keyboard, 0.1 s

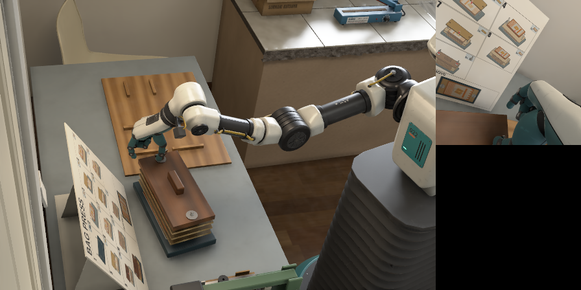R -65 1110 1165, 1 100 0, -100 1 2, 34, tips 15 13 124, 15 79 126, 7 44 74, -10 41 65, -21 39 60. Base. Camera 1251, 8 67 74, 99 -12 0

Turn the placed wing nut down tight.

> a1 w7 x2
